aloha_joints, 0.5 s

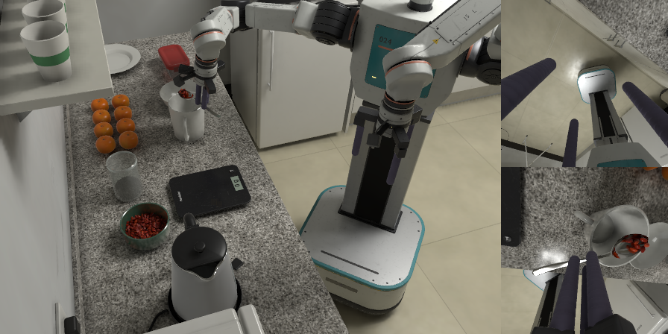R joints 132 107 61 127 21 145 124, 372 -536 163, -4 -17 -98, 30 -94 15, 14. L joints 159 6 31 105 1 -71 57, 523 56 291, 0 0 -100, 0 -100 0, 116. Torso joints 759. Camera 1377 139 1027, -65 -33 -69, -45 89 0
[2.768, 0.107, 0.543, 1.833, 0.023, -1.241, 0.990, 1.00, 2.305, 1.875, 1.060, 2.210, 0.358, 2.531, 2.169, 0.12, 0.759]

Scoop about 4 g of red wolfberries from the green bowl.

[2.769, 0.107, 0.543, 1.835, 0.023, -1.240, 0.990, 1.00, 2.301, 1.875, 1.061, 2.207, 0.356, 2.531, 2.165, 0.00, 0.759]
